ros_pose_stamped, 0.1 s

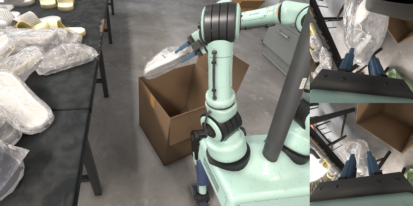R 395 168 766, 32 62 -71, -52 -52 -68, 30. L 289 239 794, 29 64 -71, -50 -53 -68, 38. Camera -508 471 1232, 74 -12 -66, -12 -99 4
right_pose: {position: {x: 0.3948, y: 0.1681, z: 0.7664}, orientation: {x: -0.870, y: 0.316, z: -0.045, w: 0.375}}
right_gripper: {position: 0.0299}
left_pose: {position: {x: 0.2886, y: 0.2389, z: 0.7939}, orientation: {x: -0.874, y: 0.304, z: -0.035, w: 0.378}}
left_gripper: {position: 0.0379}

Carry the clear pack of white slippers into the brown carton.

right_pose: {position: {x: 0.4189, y: 0.1483, z: 0.7364}, orientation: {x: -0.869, y: 0.350, z: -0.066, w: 0.343}}
right_gripper: {position: 0.0213}
left_pose: {position: {x: 0.3193, y: 0.2282, z: 0.7614}, orientation: {x: -0.871, y: 0.346, z: -0.058, w: 0.344}}
left_gripper: {position: 0.0289}
